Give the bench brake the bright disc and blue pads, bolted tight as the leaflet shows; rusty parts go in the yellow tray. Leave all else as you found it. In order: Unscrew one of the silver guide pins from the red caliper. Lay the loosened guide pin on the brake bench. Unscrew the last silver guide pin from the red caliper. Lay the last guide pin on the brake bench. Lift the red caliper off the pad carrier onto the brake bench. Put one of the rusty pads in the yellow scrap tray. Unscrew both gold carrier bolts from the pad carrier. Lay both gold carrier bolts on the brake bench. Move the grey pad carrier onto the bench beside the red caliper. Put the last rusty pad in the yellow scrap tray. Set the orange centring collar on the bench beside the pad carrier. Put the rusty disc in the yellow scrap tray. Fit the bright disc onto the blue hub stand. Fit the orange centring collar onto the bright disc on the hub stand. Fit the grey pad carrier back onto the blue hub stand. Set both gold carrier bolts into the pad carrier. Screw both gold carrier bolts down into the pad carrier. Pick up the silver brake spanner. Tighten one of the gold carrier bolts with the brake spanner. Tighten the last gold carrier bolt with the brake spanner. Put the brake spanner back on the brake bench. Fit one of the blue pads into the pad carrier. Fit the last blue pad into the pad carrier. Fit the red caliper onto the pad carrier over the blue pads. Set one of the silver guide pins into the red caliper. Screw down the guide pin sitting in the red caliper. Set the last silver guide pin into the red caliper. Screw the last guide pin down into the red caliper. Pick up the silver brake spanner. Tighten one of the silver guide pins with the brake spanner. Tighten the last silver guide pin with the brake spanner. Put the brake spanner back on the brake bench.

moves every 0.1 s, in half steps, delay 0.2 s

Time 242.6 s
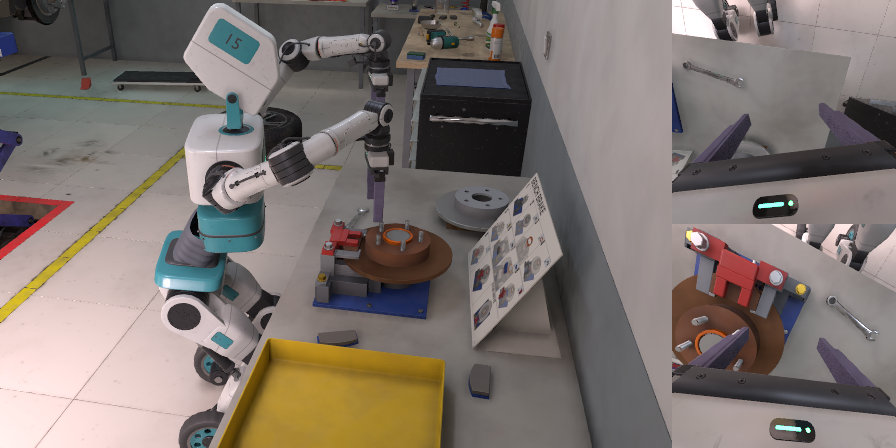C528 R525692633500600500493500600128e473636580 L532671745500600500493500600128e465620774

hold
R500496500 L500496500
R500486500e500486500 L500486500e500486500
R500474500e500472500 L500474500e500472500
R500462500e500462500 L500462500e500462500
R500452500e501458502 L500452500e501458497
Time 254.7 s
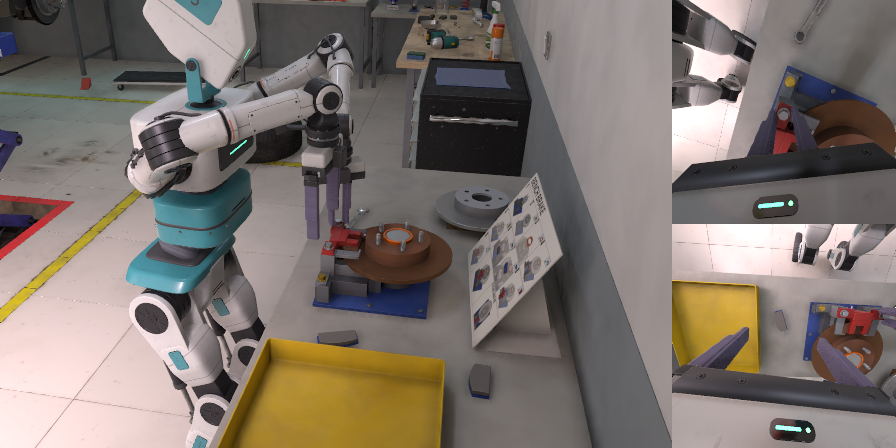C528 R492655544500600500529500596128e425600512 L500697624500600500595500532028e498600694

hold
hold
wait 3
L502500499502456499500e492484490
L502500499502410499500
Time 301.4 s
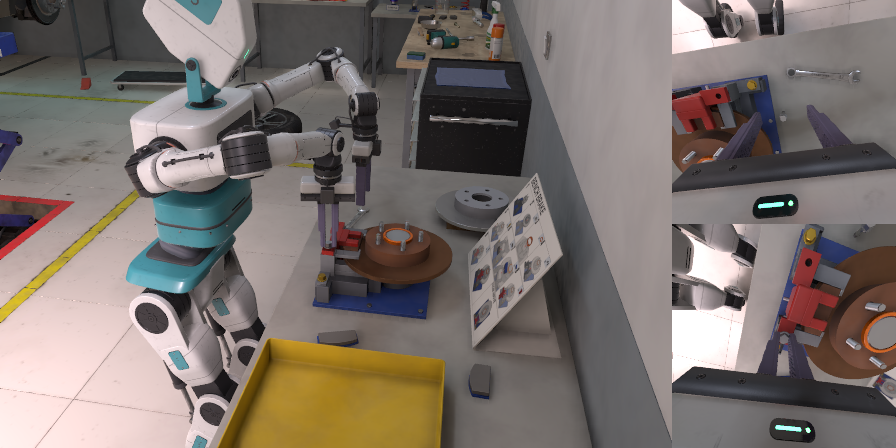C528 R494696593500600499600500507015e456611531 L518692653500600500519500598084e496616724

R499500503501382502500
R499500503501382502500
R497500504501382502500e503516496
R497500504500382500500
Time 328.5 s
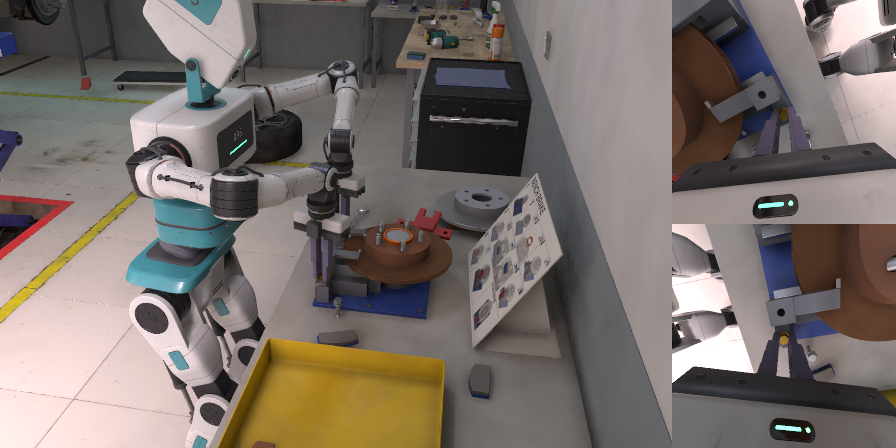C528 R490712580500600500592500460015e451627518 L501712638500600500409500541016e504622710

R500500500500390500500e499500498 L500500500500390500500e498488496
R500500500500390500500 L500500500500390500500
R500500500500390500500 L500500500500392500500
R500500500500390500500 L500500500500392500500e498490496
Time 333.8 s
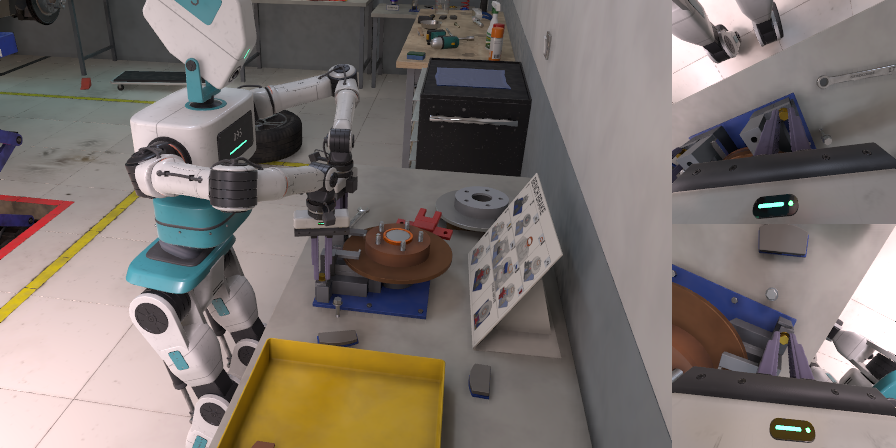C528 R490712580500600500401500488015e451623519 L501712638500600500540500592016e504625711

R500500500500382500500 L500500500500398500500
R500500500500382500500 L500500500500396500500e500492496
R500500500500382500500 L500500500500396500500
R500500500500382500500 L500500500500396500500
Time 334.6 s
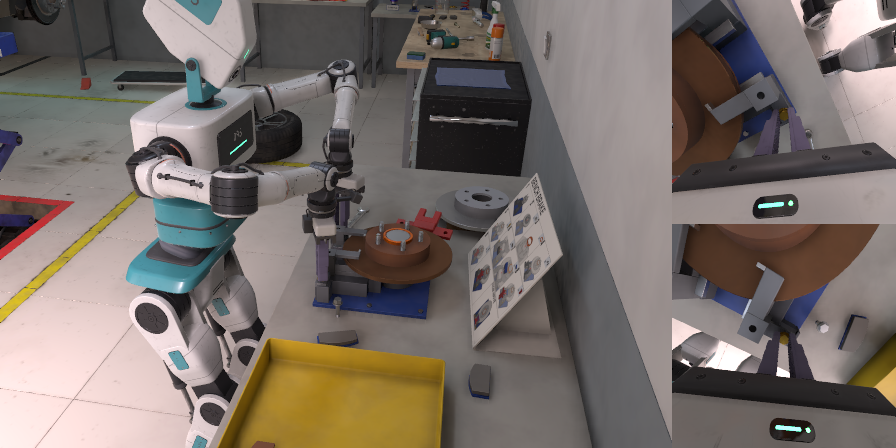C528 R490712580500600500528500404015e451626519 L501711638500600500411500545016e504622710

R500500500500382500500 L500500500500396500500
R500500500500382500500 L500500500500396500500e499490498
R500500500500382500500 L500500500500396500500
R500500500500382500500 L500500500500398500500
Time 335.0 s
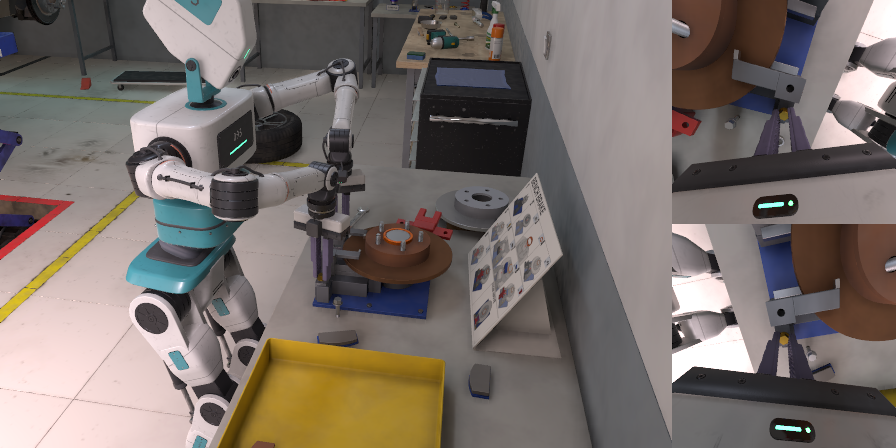C528 R490711580500600500592500460015e451627519 L501711638500600500405500469016e503621710

R502500499500382500500e499502498 L500500500500398500500e498490496
R502500499500382500500 L500500500500396500500
R502500499500382500500 L500500500500396500500
R502500499500384500500 L500500500500396500500e498490496
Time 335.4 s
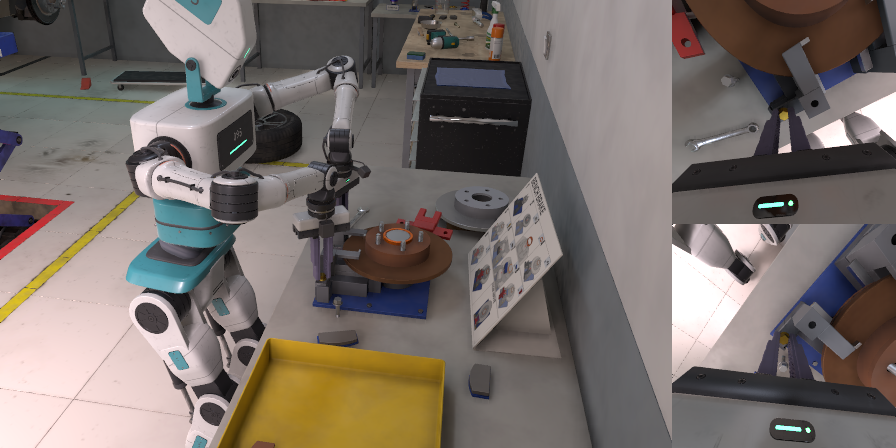C528 R490711580500600500589500546015e451628518 L501711638500600500454500411016e503619709

R502500499500384500500 L500500500500398500500
R502500499500382500500e500500500 L500500500500398500500
R502500499500382500500 L500500500500396500500
R502500499500382500500 L500500500500396500500e497488495
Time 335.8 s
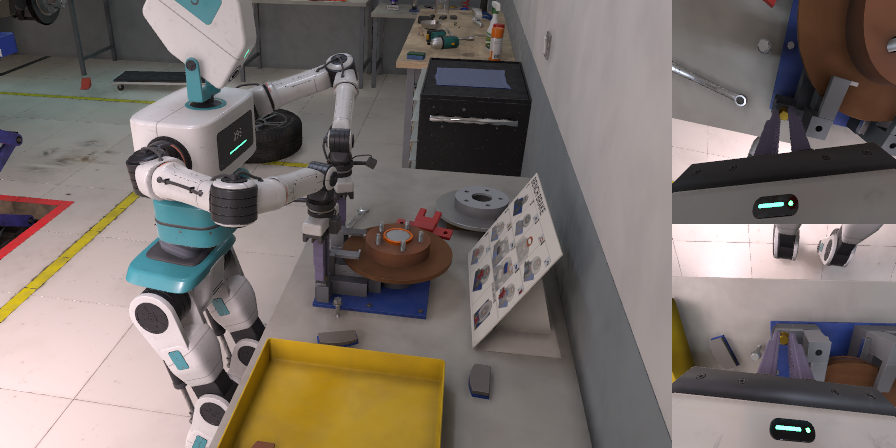C528 R490711580500600500521500598015e451630518 L501711638500600500529500404016e503617708

R502500499500390500500 L500500500500404500500
R503500501500432500500 L500500500500440500500
R503500501500476500500 L500500500500478500500
hold
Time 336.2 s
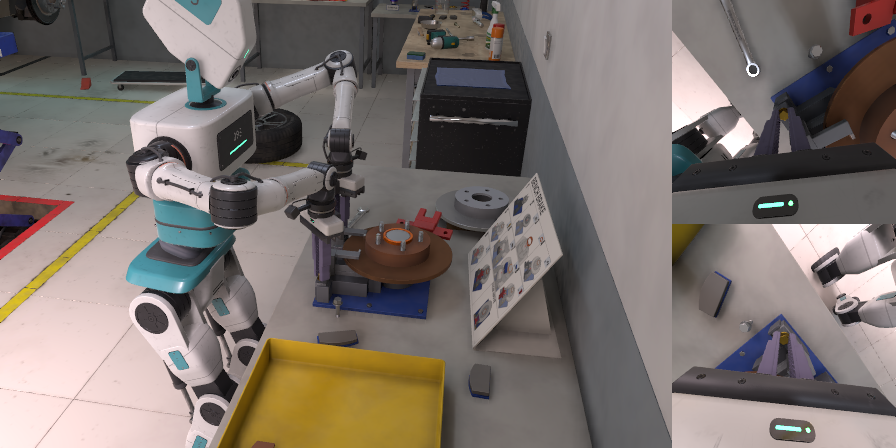C528 R490711580500600500448500585015e450630517 L501711638500600500582500443016e502615707

hold
R503500501500500500510 L502500499500502500510
hold
hold
hold
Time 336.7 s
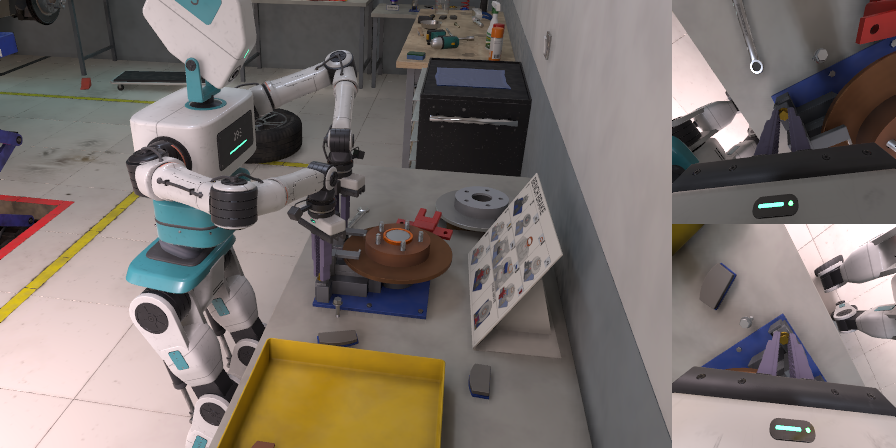C528 R490711580500600500439500579015e451631518 L501711638500600500587500451016e502614707

hold
hold
R498500501500510500500 L498500501500508500500
R498500501500550500500e501492502 L498500501500548500500
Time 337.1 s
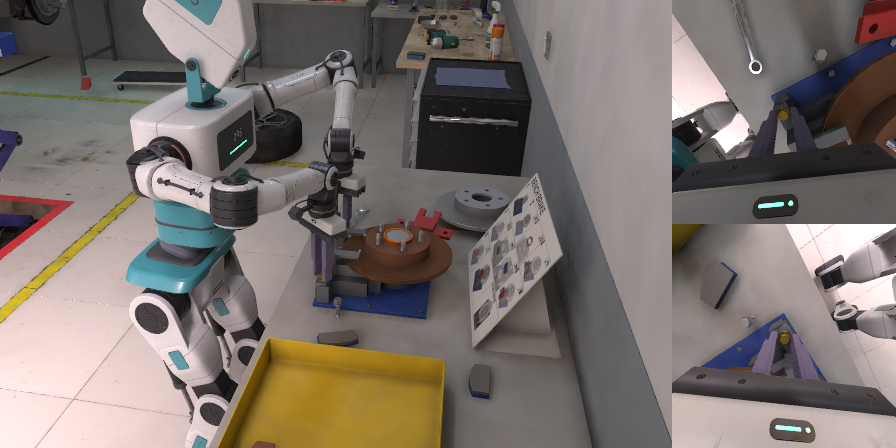C528 R490711580500600500439500579025e451631518 L502711638500600500587500450026e502615707

R500500500500592500500 L500500500500590500500
R500500500500612500500 L500500500500610500500
R499502498500616500500 L500500500500616500500e500508504
R499500498500616500500e497490499 L500500500500616500500
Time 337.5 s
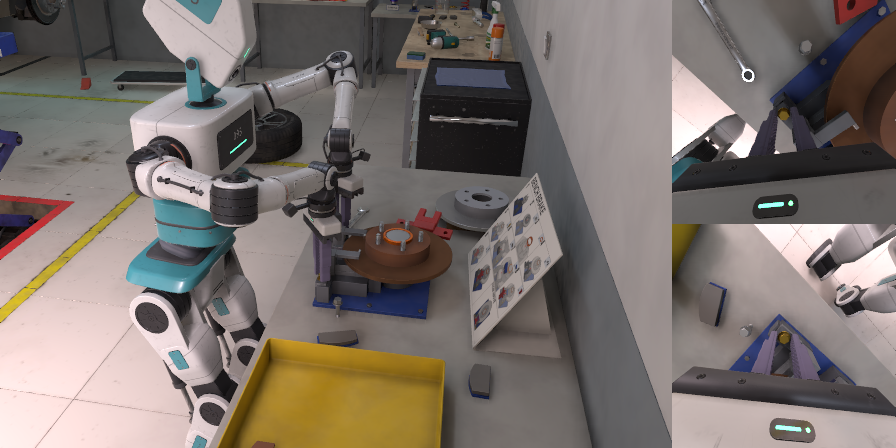C528 R490711580500600500471500596025e451629518 L501711638500600500564500423026e503615707

R500500500500614500500 L500500500500616500500
R499500503500614500500 L500500500500616500500
R500500500500616500500 L500500500498616501500e501508506
R500500500500616500500 L500500500498616501500
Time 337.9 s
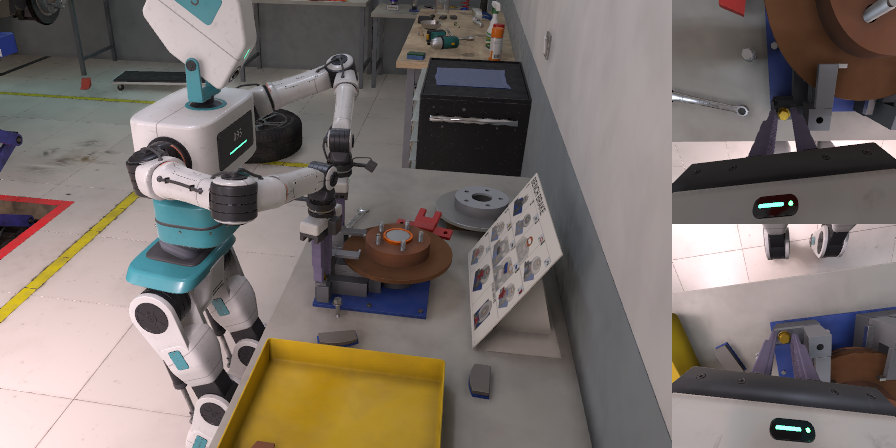C528 R490711580500600500554500584025e451628518 L501711638500600500483500401026e503618708

R500500500500616500500 L500500500500616500500
R500500500500616500500e497492499 L500502500500616500500
R500500500500616500500 L500500500500616500500e500504504
R500500500499616498500 L501500502500616500500
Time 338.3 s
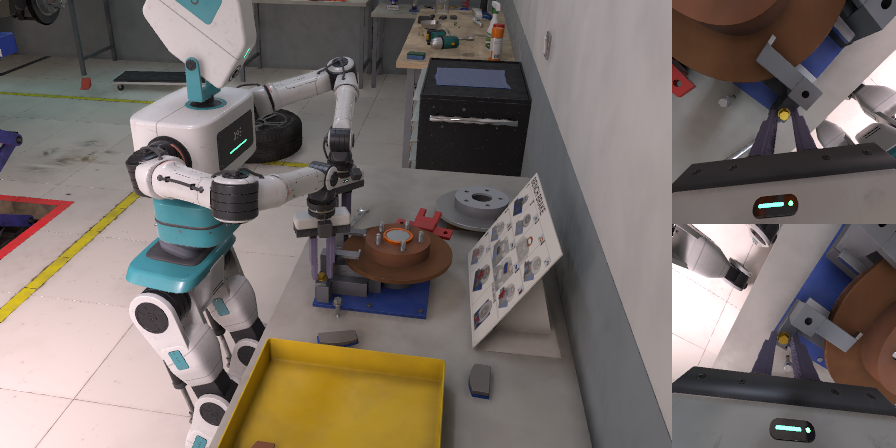C528 R490711580500600500597500523025e451628518 L501711638500600500419500441026e503620709

R500500500499616498500 L500500500500616500500
R500500500500616500500 L500500500500614500500e501506502
R500500500502616499500 L500500500500614500500
R500500500502616499500 L500500500500616500500
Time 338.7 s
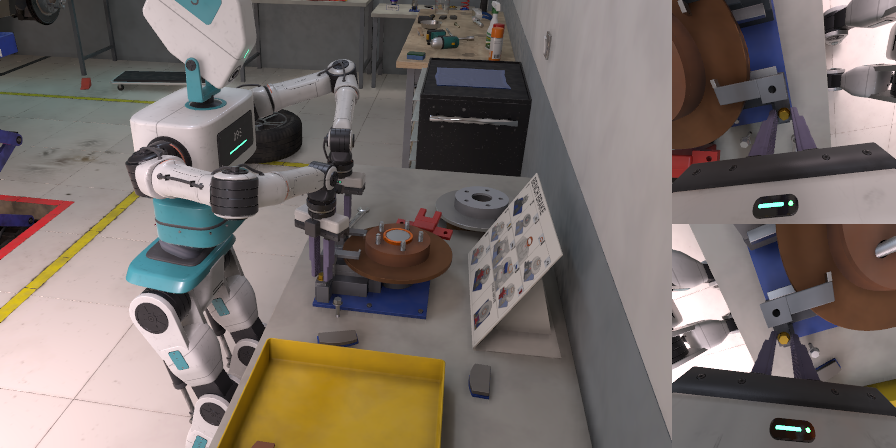C528 R490712580500600499573500432025e451626519 L501711638500600500406500534026e504622710

R500500500500616500500e499490503 L500500500500616500500e501504502
R500500500500616500500 L500500500500616500500
R500500500500614500500 L500500500500616500500
R500500500500614500500 L500500500500616500500e501504497
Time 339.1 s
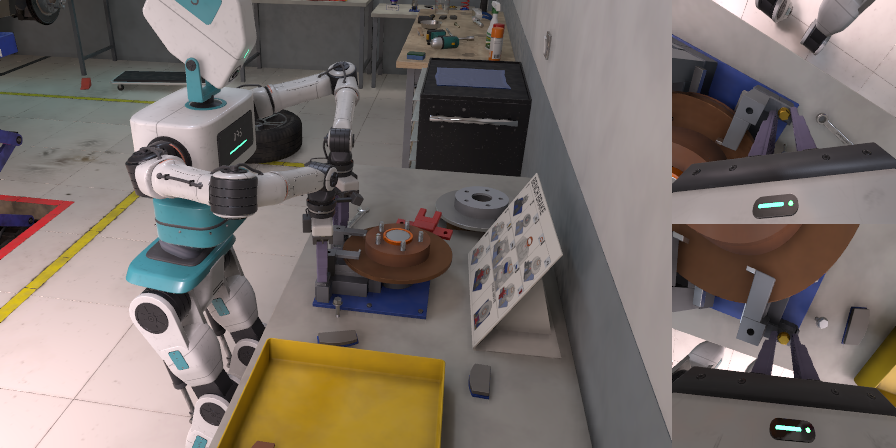C528 R490712580500600500495500400025e451625519 L502711638500600500466500594026e504623710

R500500500500616500500 L500500500500616500500
R500500500500616500500e499486503 L500500500500616500500
R500500500500608500474 L500500500500608500474
R500498500500568500500 L500500500500566500500
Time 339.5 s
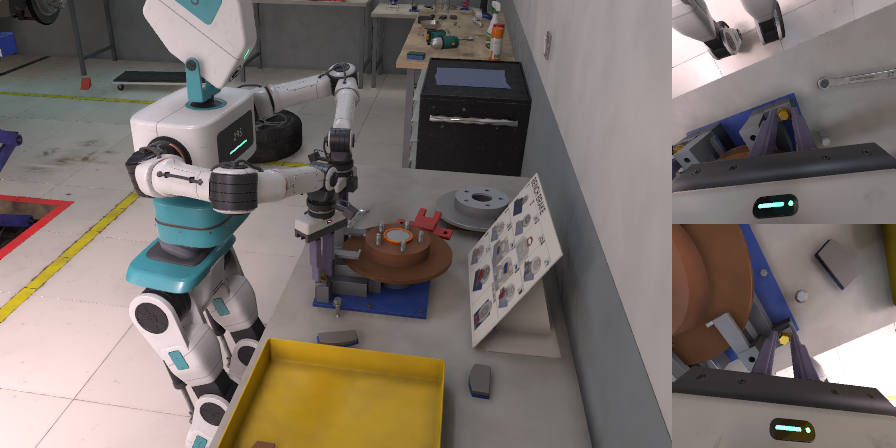C528 R490711580500600500420500440025e451624519 L501711638500600500550500587026e504624711

L500500500500524500500
R500500500
R500500500500500500500
hold
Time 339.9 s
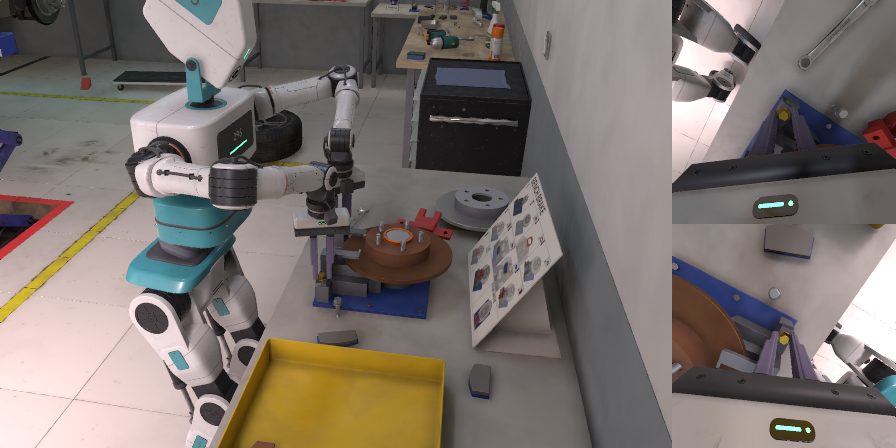C528 R490711580500600500401500487016e451622519 L501711638500600500586500550022e504625711

R500500500500492500500 L500500500500490500500
R500500500500452500500 L500500500502450499500e500490496
R500500500500408500500 L500500500502408499500
R500500500500388500500 L500500500500390500500
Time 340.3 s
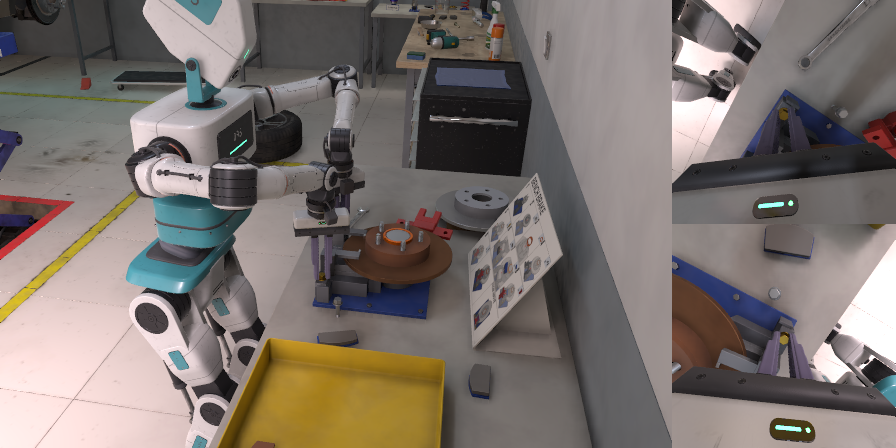C528 R490711580500600500401500487015e451622519 L501711638500600500586500551016e504626711

R500500500500386500500 L500500500500386500500
R500500500500384500500e503504501 L500500500500384500500e498490496
R500500500500384500500 L500500500500384500500
R500500500500384500500 L500500500500384500500
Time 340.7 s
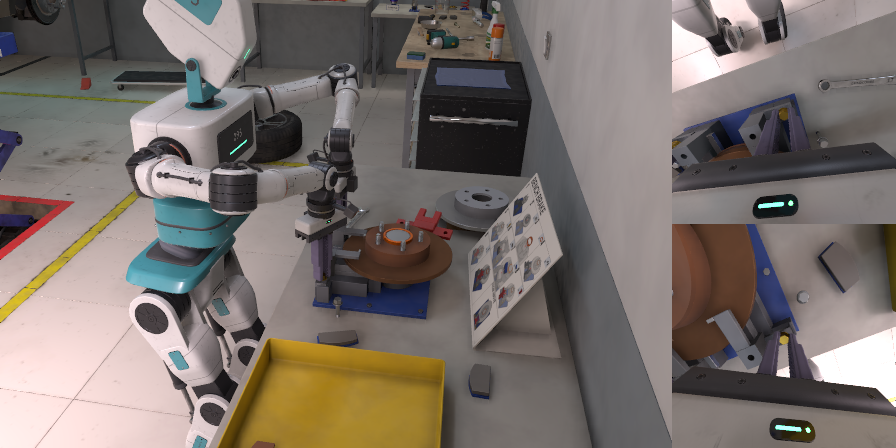C528 R490711580500600500439500421015e450625519 L501711638500600500525500597016e504624710

R500500500498384501500 L500500500500384500500
R500500500500384500500e501502502 L500500500500384500500e499490498
R500500500500384500500 L500500500500384500500
R500500500500384500500 L500500500500384500500
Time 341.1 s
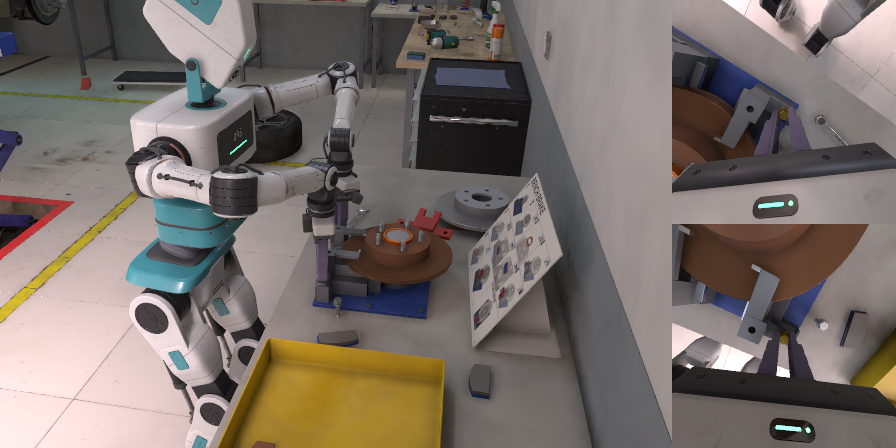C528 R490711580500600500522500402015e451626519 L501711638500600500442500581016e504623710

R500500500500384500500 L500500500500384500500e498490496
R500500500500384500500 L500500500500384500500
R500500500500384500500e499502498 L500500500500384500500
R500500500500384500500 L502500499500384500500
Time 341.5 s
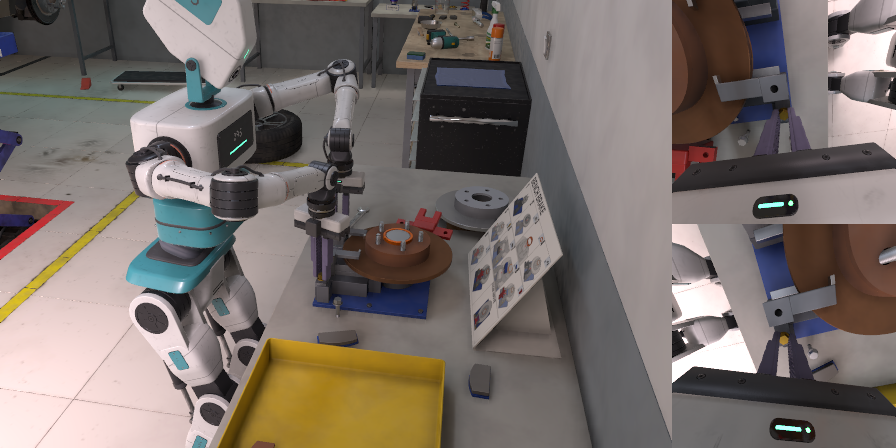C528 R490711580500600500589500454015e451627518 L501711638500600500400500508016e503621710

R502500499500384500500 L502500499500384500500e498488496
R502500499500384500500 L502500499500384500500
R502500499500384500500 L502500499500384500500
R502500499500384500500e499500498 L502500499500384500500
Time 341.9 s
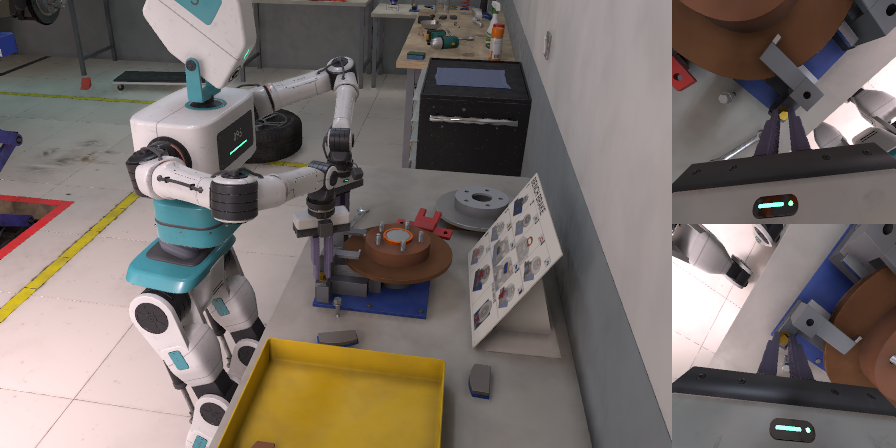C528 R490711580500600500592500539015e451628518 L501711638500600500430500429016e503619709

R502500499500386500500 L502500499500384500500
R502500499500386500500 L502500499500384500500e497486495
R502500499500384500500 L502500499500384500500
R502500499500384500500e500502500 L502500499500384500500
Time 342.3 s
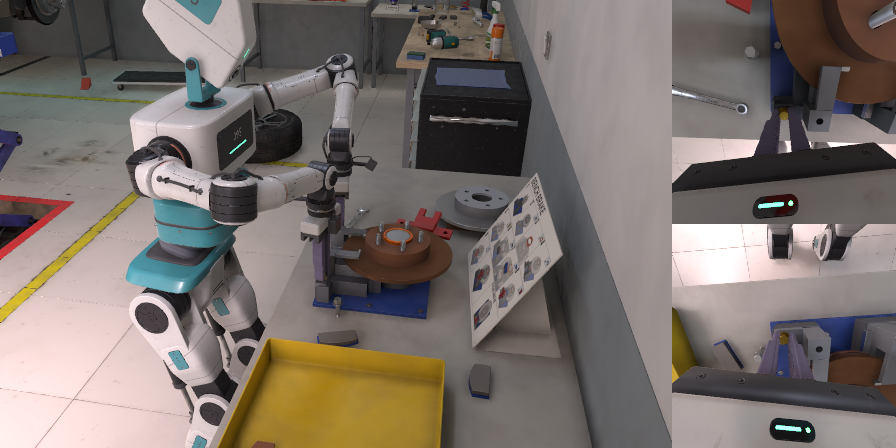C528 R490711580500600500530500595015e451629518 L501711638500600500510500400016e503617708

R502500499500392500500 L500500500500392500500
R502500499500432500500 L500500500500434500500
R502500499500476500500 L500500500500476500500
hold
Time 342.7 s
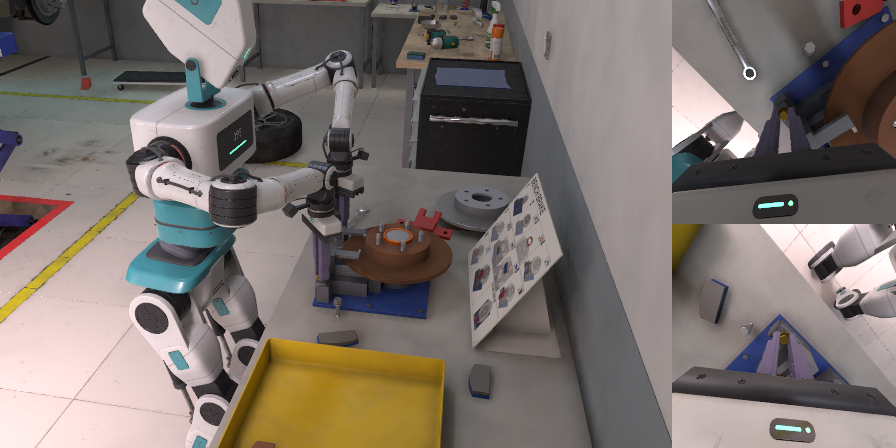C528 R490711580500600500457500590015e450630517 L501711638500600500575500434016e502615707

hold
R502500499500500500510 L502500499500502500510
hold
L500500500500500500500
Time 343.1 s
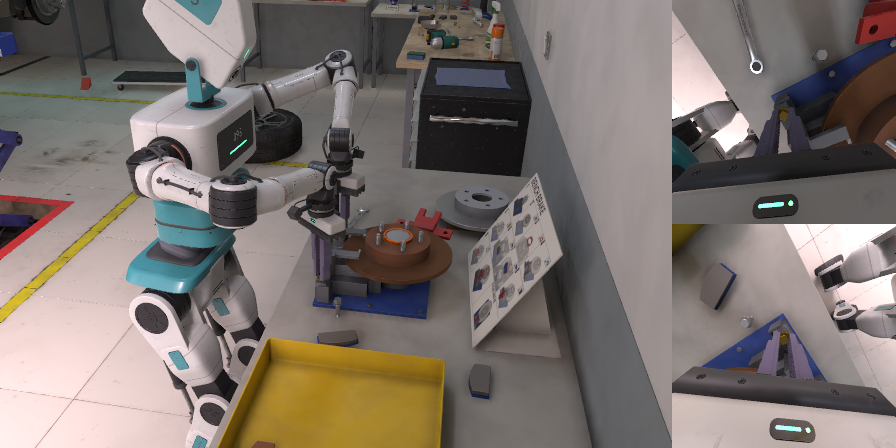C528 R490711580500600500439500579015e450630517 L501711638500600500587500451016e502614707

hold
hold
hold
R498502501500508500500 L501500502500508500500
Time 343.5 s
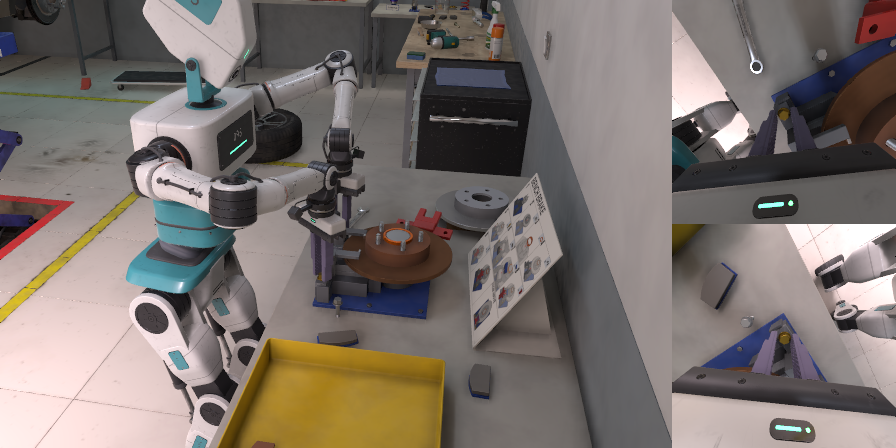C528 R490711580500600500439500579025e450630517 L501711638500600500587500451026e502614707

R499502503500540500500 L500500500500548500500e500500500
R498500501500574500500 L500500500500592500500
R500500500500590500500 L500500500500612500500
R500500500500592500500e502494504 L500500500500616500500
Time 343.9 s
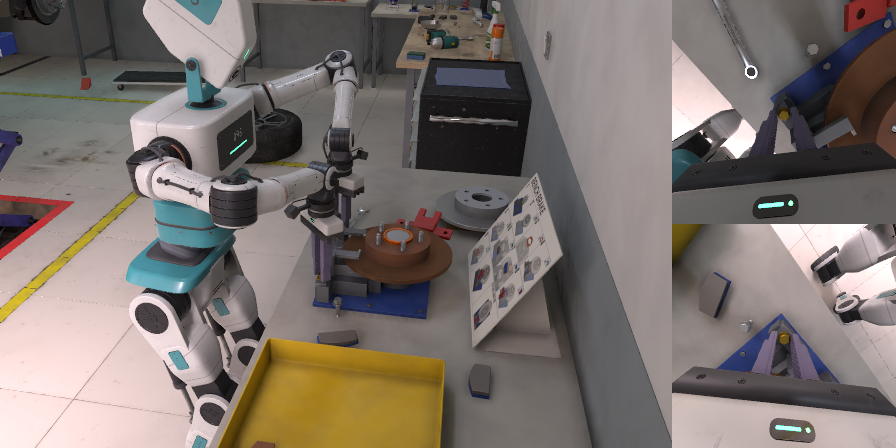C528 R490711580500600500456500590025e450630517 L501711638500600500572500431026e502615707

R500500500500592500500 L500502500500616500500
R500498500500592500500 L500500500500616500500e501506502
R500500500500592500500 L500500500500616500500
R500500500500592500500e501492502 L500500500500616500500
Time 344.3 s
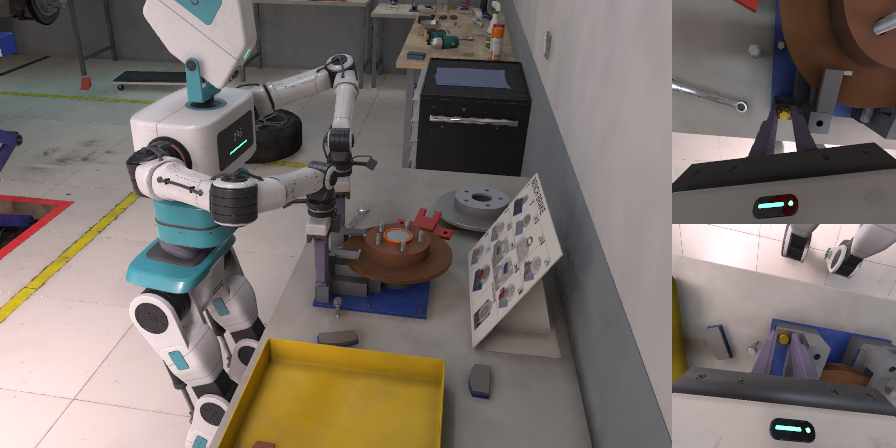C528 R490711580500600500516500599025e451629518 L501711638500600500504500400026e503618708

R500500500500592500500 L500500500500614500500
R500500500502592499500 L500500500500614500500
R500502500502592499500 L500502500500616500500e501510502
R500500500500592500500 L500500500500616500500
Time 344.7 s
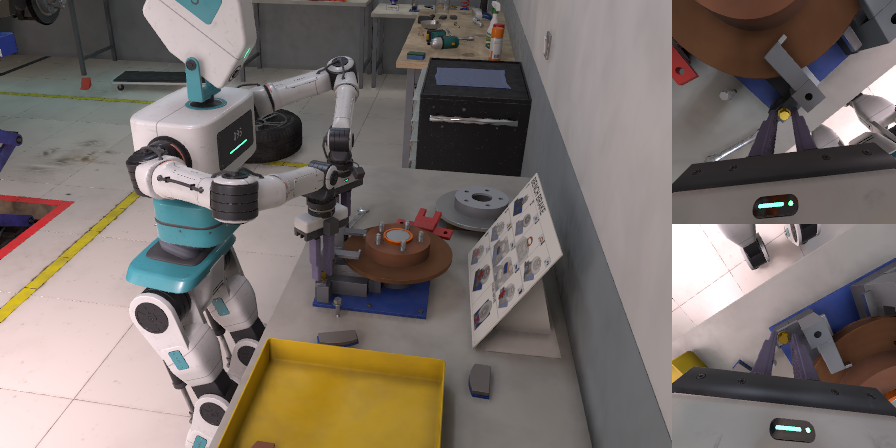C528 R490711580500600499581500559025e451628518 L501711638500600500420500441026e503619709

R500500500500592500500e502490504 L500498500500616500500e500504500
R500500500500592500500 L500500500500616500500
R500500500500592500500 L500500500500616500500
R500500500500594500500 L500500500501616502500e501506502
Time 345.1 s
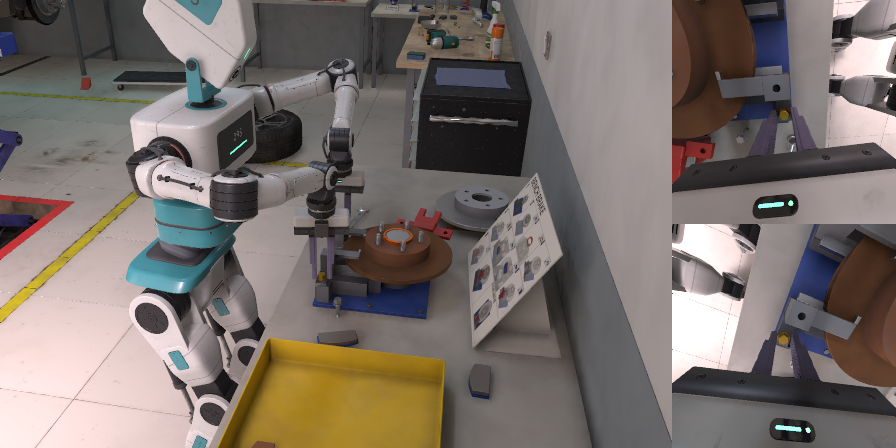C528 R490711580500600500600500493025e451627518 L501711638500600500403500524026e503621710

R500500500500594500500 L500500500501616502500
R500500500500592500500 L500500500500616500500
R500500500500592500500e498490501 L500500500500614500500e502504504
R500500500500592500500 L500500500500614500500
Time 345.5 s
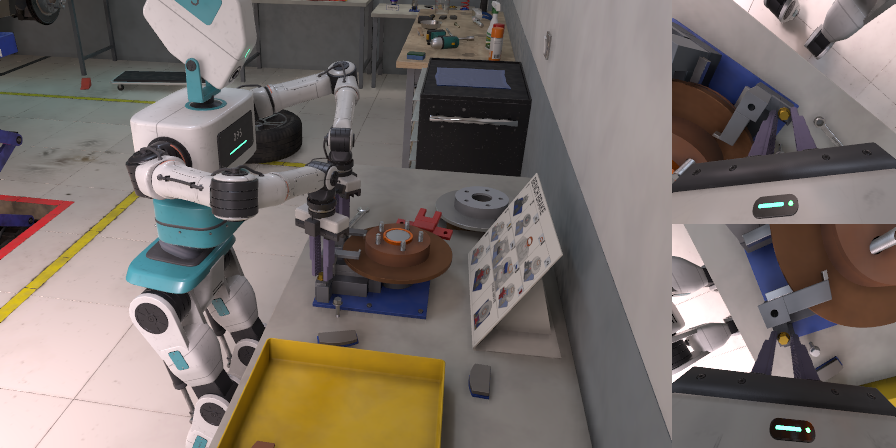C528 R490711580500600500578500437025e451627519 L501711638500600500446500584026e504623710

R500500500500592500500 L500500500500616500500
R500500500500592500500 L500502500500616500500e501504497
R500498500500592500500 L500500500500616500500
R500500500499586498474 L500500500500608500474
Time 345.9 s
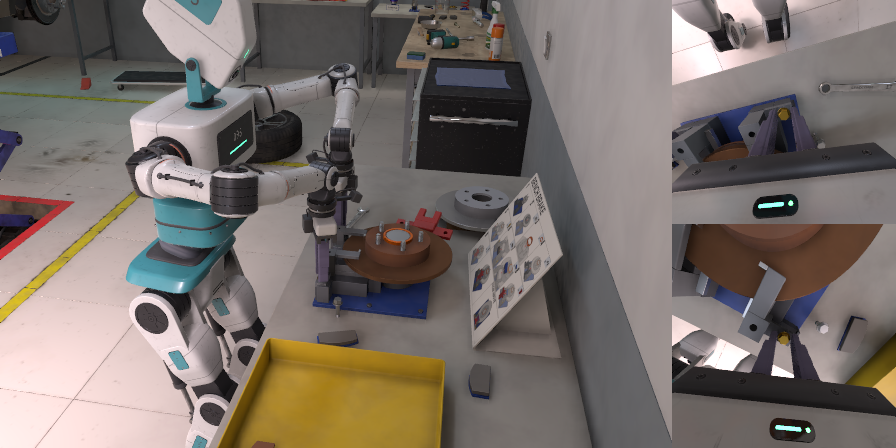C528 R490711580499600500519500402025e451626519 L501711638500600500530500595026e504624711

R500500500499554498500 L500500500500568500500
R500500500500518500500
hold
hold
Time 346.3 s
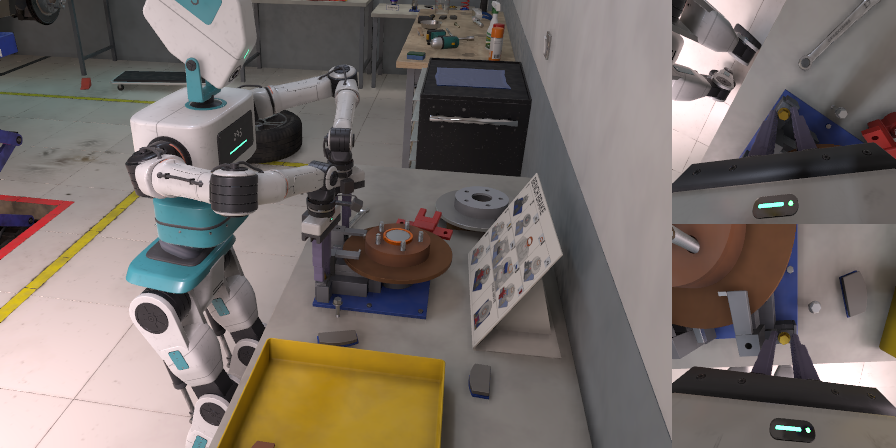C528 R490711580500600500462500408025e451625519 L501711638500600500586500551025e504625711

R500500500500500500500 L500500500500500500500
R500500500500494500500 L500500500500492500500
R500500500500458500500e500496500 L500500500500452500500e499492498
R500500500500420500500 L500500500500408500500
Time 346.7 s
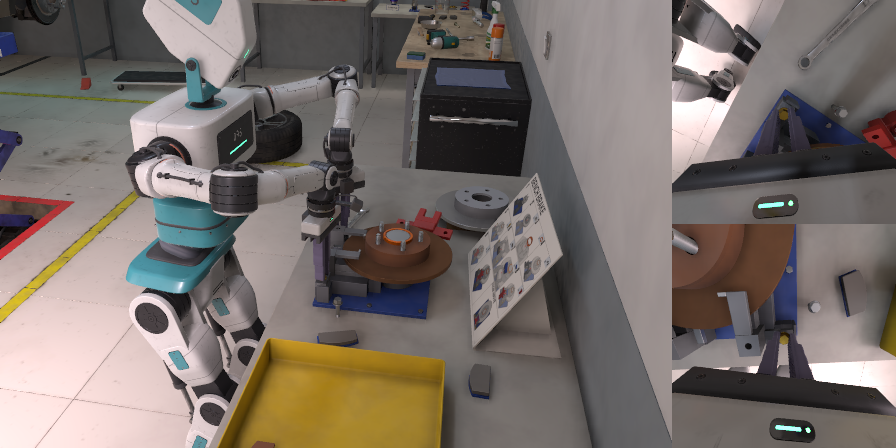C528 R490711580500600500462500408015e451625519 L501711638500600500586500551016e504625711

R500500500500404500500 L500500500500386500500
R500500500500400500500 L500500500500382500500e499494498
R500500500500400500500 L500500500500384500500
R500500500500400500500 L500500500500384500500
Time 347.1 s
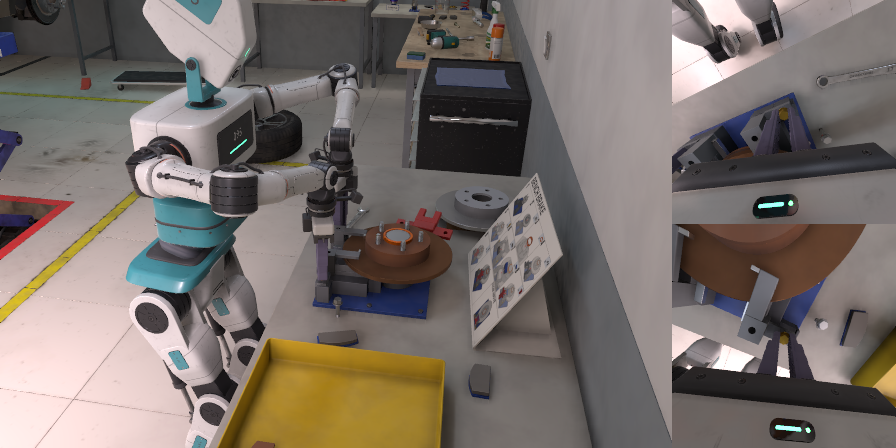C528 R490711580500600500519500402015e451625519 L501711638500600500534500594016e504624711

R500500500500400500500e500502500 L500500500500382500500e498490496
R500500500500400500500 L500500500500382500500
R500500500500400500500 L500500500500382500500
R500500500500400500500 L500500500500382500500e499492494
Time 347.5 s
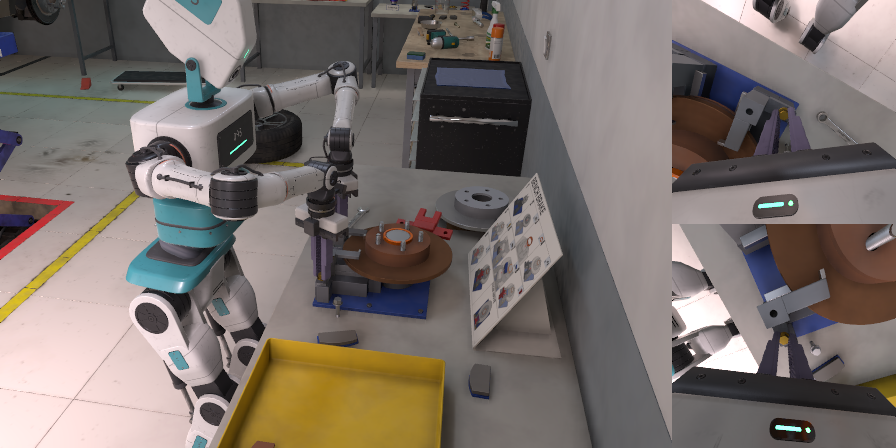C528 R490711580500600500581500442015e451627518 L501711638500600500449500586016e504623710

R500500500500400500500 L500500500500384500500
R502500499500400500500e500500500 L500500500500384500500
R502500499500400500500 L500500500500382500500
R502500499500398500500 L502500499500382500500e499490494
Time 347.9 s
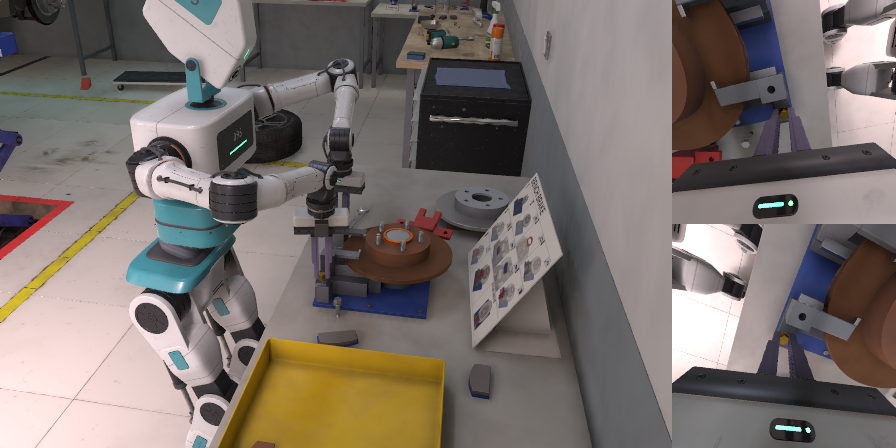C528 R490711580500600500599500513015e451628518 L501711638500600500401500516016e503621710

R502500499500398500500 L502500499500382500500
R502500499500400500500 L502500499500382500500
R502500499500400500500 L502500499500382500500e498488496
R502500499499400498500 L502500499500384500500
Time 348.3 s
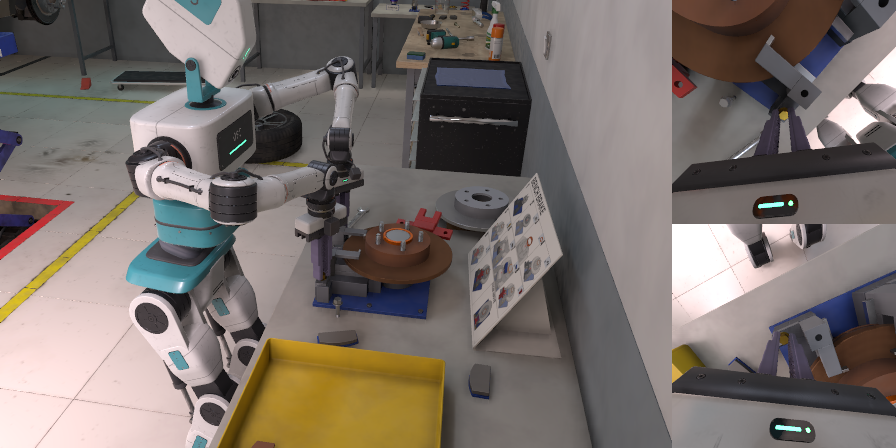C528 R490711580500600500563500578015e450629518 L501711638500600500425500433016e503619709

R502500499499400498500e501498502 L502500499500384500500
R502500499500408500500 L502500499500390500500
R500500500500442500500 L500500500500432500500
L500500500500476500500
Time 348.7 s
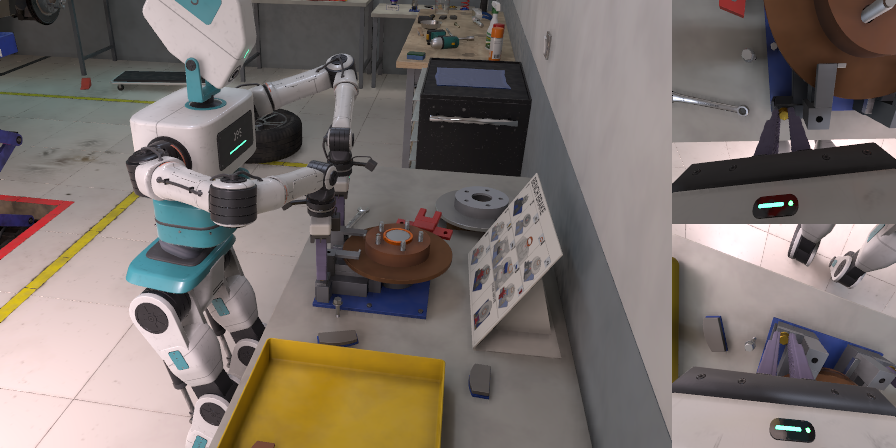C528 R490711580500600500502500600015e450630517 L501711638500600500493500400016e503617709

R500500500500496500500
hold
hold
R500474500 L500474500
